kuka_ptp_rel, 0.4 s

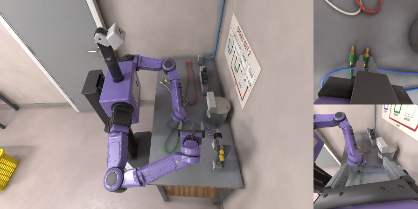R joints 149 97 43 111 122 86 -93, 436 -287 330, 16 89 -42, 99 -16 5, 94. L joints 89 -9 63 81 45 108 -61, 433 -37 20, 23 42 -88, 88 -48 0, 14. Torso joints 734. Base. Camera 341 -735 1080, -8 63 -77, 99 -2 -12

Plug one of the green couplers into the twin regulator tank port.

R: PTP_REL {A1 -0.01, A2 0.05, A3 0.00, A4 -0.08, A5 -0.02, A6 0.10, A7 -0.11}
L: PTP_REL {A1 4.37, A2 13.42, A3 -1.72, A4 9.30, A5 -0.02, A6 -4.53, A7 -3.68}
L: GRIP(0.3)
